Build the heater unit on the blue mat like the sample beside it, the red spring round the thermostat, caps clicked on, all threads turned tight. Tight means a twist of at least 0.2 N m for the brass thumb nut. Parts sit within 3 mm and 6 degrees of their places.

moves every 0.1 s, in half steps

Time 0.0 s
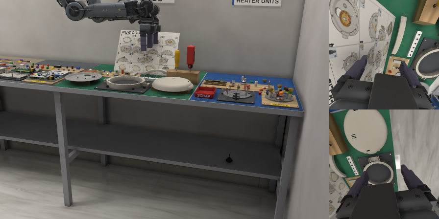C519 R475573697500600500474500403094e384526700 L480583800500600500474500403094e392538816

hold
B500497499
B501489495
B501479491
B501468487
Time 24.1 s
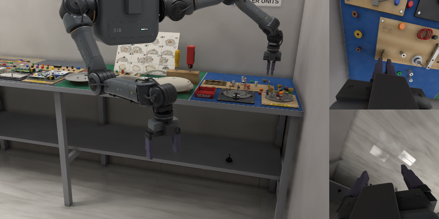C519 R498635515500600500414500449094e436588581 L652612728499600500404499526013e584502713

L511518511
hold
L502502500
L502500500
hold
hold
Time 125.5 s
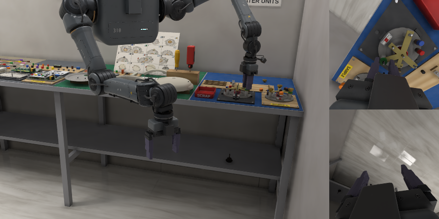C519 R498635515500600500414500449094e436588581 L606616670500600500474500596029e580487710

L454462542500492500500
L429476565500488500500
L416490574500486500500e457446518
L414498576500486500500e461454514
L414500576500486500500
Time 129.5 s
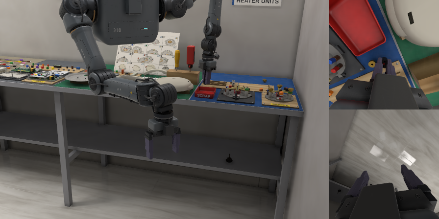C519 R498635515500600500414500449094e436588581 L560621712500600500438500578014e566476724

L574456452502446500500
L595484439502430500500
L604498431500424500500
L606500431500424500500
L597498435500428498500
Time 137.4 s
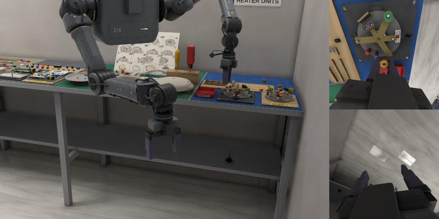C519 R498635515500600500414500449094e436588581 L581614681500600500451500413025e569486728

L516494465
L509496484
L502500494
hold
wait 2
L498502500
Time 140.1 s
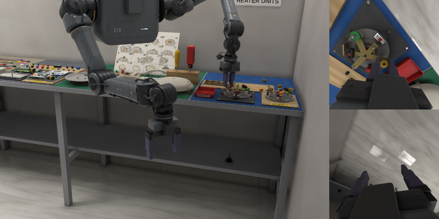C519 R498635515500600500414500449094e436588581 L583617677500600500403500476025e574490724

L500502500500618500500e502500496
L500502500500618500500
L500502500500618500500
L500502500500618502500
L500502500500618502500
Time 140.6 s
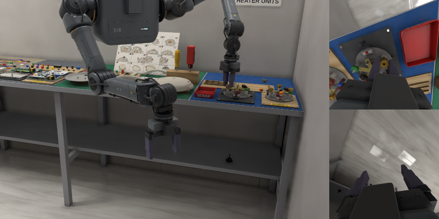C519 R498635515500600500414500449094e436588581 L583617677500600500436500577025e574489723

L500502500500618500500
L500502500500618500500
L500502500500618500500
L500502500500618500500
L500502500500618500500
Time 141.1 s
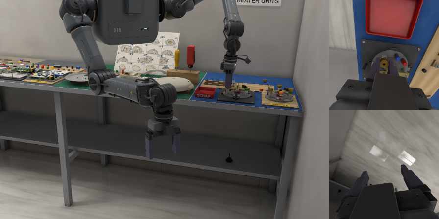C519 R498635515500600500414500449094e436588581 L583617677500600500541500591025e575487720

L500502500500618500500
L500502500500618500500
L500502500500618500500
L500502500500618500500
L500502500500618500500
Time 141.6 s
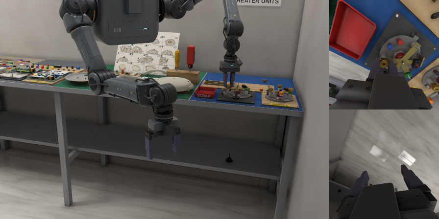C519 R498635515500600500414500449094e436588581 L583617676500600500599500515025e576484716

L500502500500618500500
L500502500500618500510
L500502500500618500508
L500502500500602502500
L500502500500520500500
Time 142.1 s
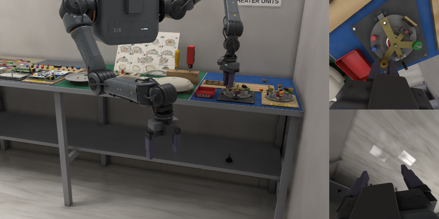C519 R498635515500600500414500449094e436588581 L583617676500600499551499414030e576481712

L500502500500430500500
L500500500500392500500
L500500500502384500500
L500500500502382500500
L502500500500384500500
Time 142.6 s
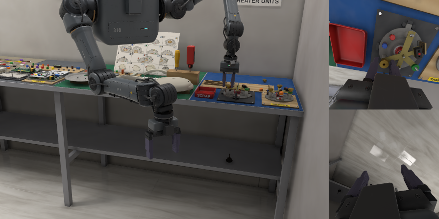C519 R498635515500600500414500449094e436588581 L583617676500600500599500488033e576484716

L502500500500384498500
L500500500500382498500
L500500500500382500500
L500500502500384500500
L500500500500384500500
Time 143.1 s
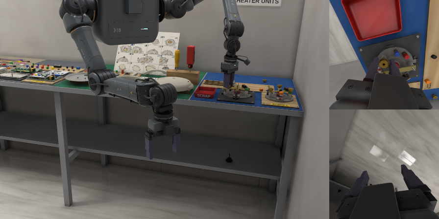C519 R498635515500600500414500449094e436588581 L583617677500600500554500584033e575487719

L498500500500384500500
L500500500502382500500
L500500500502382500500
L500500500500384498500
L500500500500384498500
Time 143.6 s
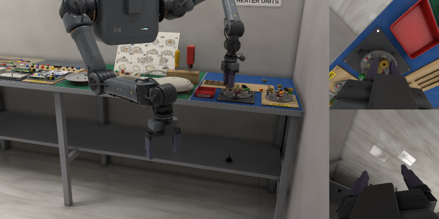C519 R498635515500600500414500449094e436588581 L583617677500600500448500585033e575489722

L498500500500382500500
L500500500500382500500
L500500500500384500500
L500500500500384500500
L500500500500382500500
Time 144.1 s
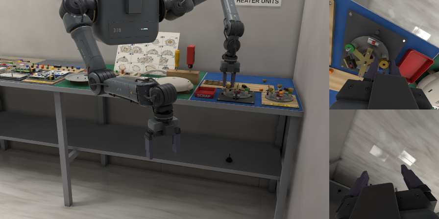C519 R498635515500600500414500449094e436588581 L583617677500600500400500501033e574491725

L500500500500382500500
L498500500500384500500
L498500500500384500500
L500500500500384500500
L500500500500398500481
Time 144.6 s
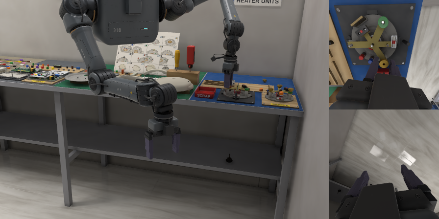C519 R498635515500600500414500449094e436588581 L582617677500600499465499406033e573493727

L500500500500482500500
L500500500500572500500
L502500500500610500500
L502500500500616500500
L502500500500618500500
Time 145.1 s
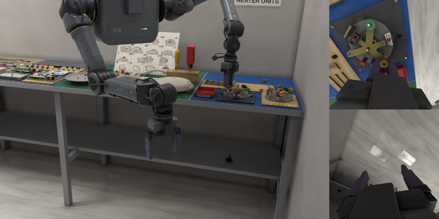C519 R498635515500600500414500449094e436588581 L583617677500600499424499435024e573492726

L500500500500618500500
L500500500500616500500
L500500500500616500500
L500500500500618500500
L500500500500618500500
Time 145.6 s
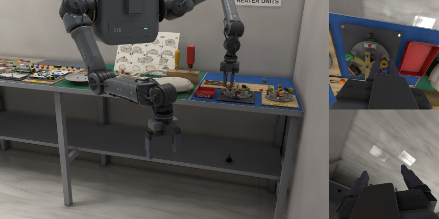C519 R498635515500600500414500449094e436588581 L583617677500600500405500530024e574490723

L500500500500616500500
L500500500500618502500
L498500500500618502500e502498496
L498500500500616500500
L498500500500616500500
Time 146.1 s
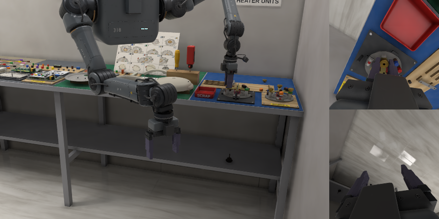C519 R498635515500600500414500449094e436588581 L583617677500600500486500599024e575488721

L500500500500618500500
L500500500500618500500
L500500500500616500500
L500500500500616500500
L500500500500618500500
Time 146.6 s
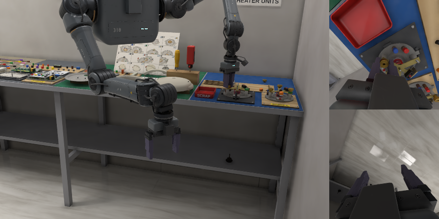C519 R498635515500600500414500449094e436588581 L583618676500600500589500546024e576486718

L500500500500618500500
L500500500500618500500
L500500502500616500500
L500500502500616500510
L502500500500618500509
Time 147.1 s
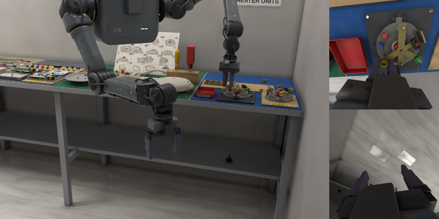C519 R498635515500600500414500449094e436588581 L582618676501600500580499440024e576483714

L502500500500610500500
L502500500502566500500
L500500500502522502500
hold
hold
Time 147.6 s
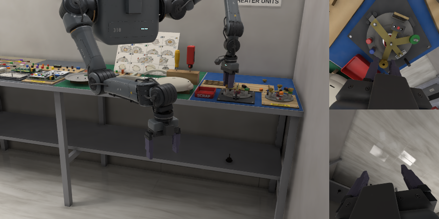C519 R498635515500600500414500449094e436588581 L583618677500600500539500408033e577482712

hold
hold
L500500500500450498500
L500500500500400498500
L500500500500386500500
L500500500500384500500
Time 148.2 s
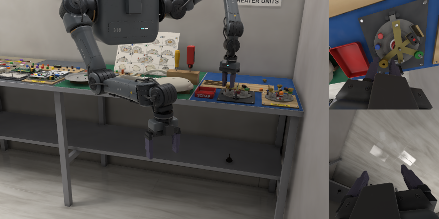C519 R498635515500600500414500449094e436588581 L583618676500600500584500446033e576483714

L500500500500382500500
L500500500500384498500
L500500502500384498500
L500500500500382500500
L500500500500382500500
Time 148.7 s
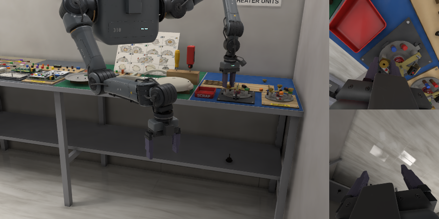C519 R498635515500600500414500449094e436588581 L583617677500600500585500552033e576486718

L500500500500382500500
L500500500500384500500
L502500500502384500500
L500500500502384500500
L498500500500384498500
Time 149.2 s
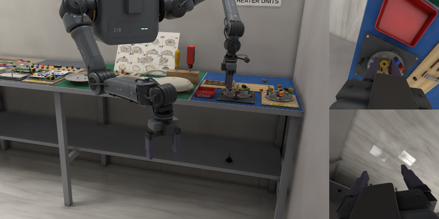C519 R498635515500600500414500449094e436588581 L583617677499600501490499600033e575489721

L500500500500382498500
L500500500500382500500
L500500500500384500500
L498500502500384500500
L498500502500384500500
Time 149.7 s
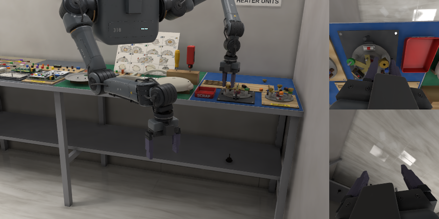C519 R498635515500600500414500449094e436588581 L583617677500600500410500545033e574490724

L500500500500384500500
L500500498500382500500
L500500500500382500500
L500500500500384500500
L500500500500384500500
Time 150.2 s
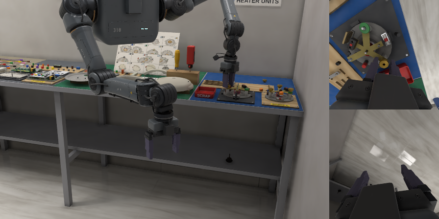C519 R498635515500600500414500449094e436588581 L583617677500600499421499439033e573492726

L500500500502382500500
L500500498500398500481
L500500498500482500500
L500500502500572500500
L500502502500610500500
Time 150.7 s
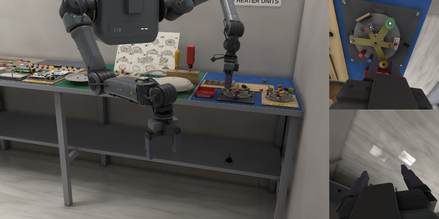C519 R498635515500600500414500449094e436588581 L583618677500600500459500409028e573493726

L500500500500616500500
L500500500500616500500
L500500500500618500500
L500500500500618502500
L500500500500616502500
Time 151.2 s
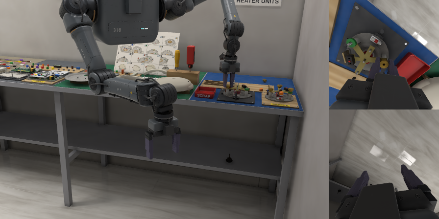C519 R498635515500600500414500449094e436588581 L583618677500600500401500486025e574491724

L502500500500618502500
L502500500500618502500
L502500500500616500500
L500500498500618500500
L500500498500618500500
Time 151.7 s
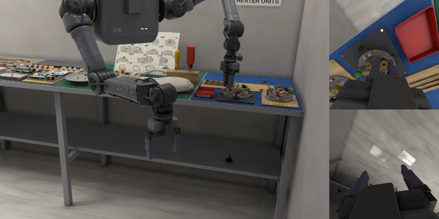C519 R498635515500600500414500449094e436588581 L583618677500600500454500589025e575488721

L500500500500616500500e500498496
L500500500500616502500
L500500500500618502500
L500500500500618500500
L500500498500616500500
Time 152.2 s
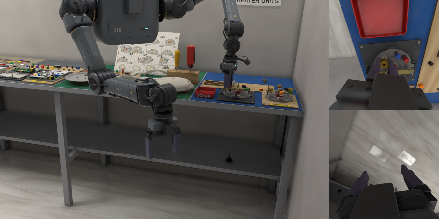C519 R498635515500600500414500449094e436588581 L583618677500600500560500580025e575487719

L500500498500616500500
L500500500500618500500
L500500500500618500500
L500500500500616502500
L500500500500618502500
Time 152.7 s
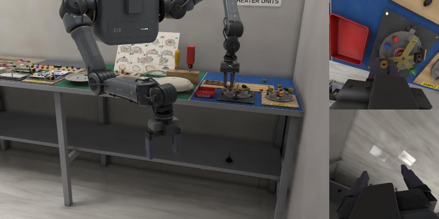C519 R498635515500600500414500449094e436588581 L583618677501600500598499481025e576484716

L500500500500618502510
L500500500500616502509
L500500500500600500500
L500500500500518500500
L500500500500430502500
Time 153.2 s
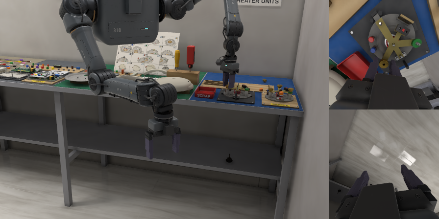C519 R498635515500600500414500449094e436588581 L583618676501600499555499417035e576482713

L500500500500390500500
L500500500502384500500
L500500500500382500500
L500500500500382500500
L500500502500384500500
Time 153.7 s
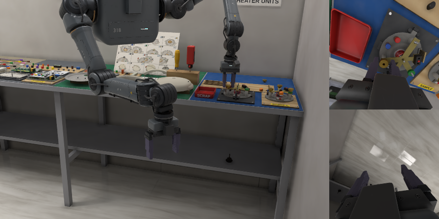C519 R498635515500600500414500449094e436588581 L583618677500600500599500510034e576485717

L500500500500384500500
L500500500500382500500
L500502500502382500500
L500500500502384498500
L500500500500384498500
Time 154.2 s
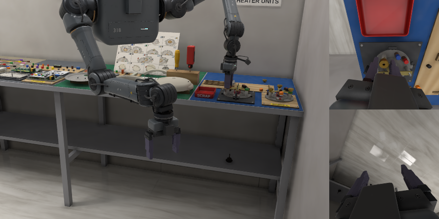C519 R498635515500600500414500449094e436588581 L583618677500600501534499594034e575488720

L500500500500384500500
L500500502500382500500
L500500500500382500500
L498500500500384500500
L498500500500384500500
